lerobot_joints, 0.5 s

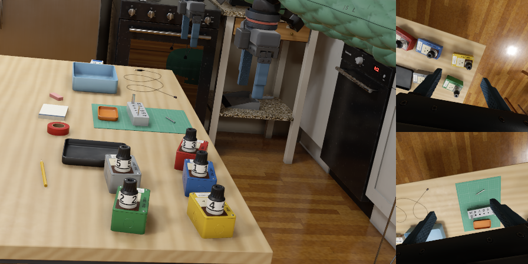R joints 103 68 -90 97 -83 101 -148, 750 -520 1045, -1 2 -100, 4 100 2, 110. L joints 111 40 -96 89 106 -97 47, 841 208 1112, 0 -1 -100, 4 100 -1, 80. Torso joints 553. Camera 1356 1364 1442, -32 -89 -33, -95 29 14
{"right_j1.pos": 103.2, "right_j2.pos": 68.3, "right_j3.pos": -89.9, "right_j4.pos": 97.4, "right_j5.pos": -82.8, "right_j6.pos": 101.2, "right_j7.pos": -147.6, "right_grip.pos": 100, "left_j1.pos": 110.8, "left_j2.pos": 40.1, "left_j3.pos": -96.3, "left_j4.pos": 89.4, "left_j5.pos": 105.5, "left_j6.pos": -96.6, "left_j7.pos": 47.1, "left_grip.pos": 73, "t1.pos": 552.8}

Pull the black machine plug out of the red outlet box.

{"right_j1.pos": 100.2, "right_j2.pos": 65.3, "right_j3.pos": -88.5, "right_j4.pos": 97.4, "right_j5.pos": -74.7, "right_j6.pos": 97.9, "right_j7.pos": -126.0, "right_grip.pos": 100, "left_j1.pos": 107.7, "left_j2.pos": 37.9, "left_j3.pos": -93.9, "left_j4.pos": 90.1, "left_j5.pos": 104.7, "left_j6.pos": -92.2, "left_j7.pos": 31.5, "left_grip.pos": 69, "t1.pos": 553.4}
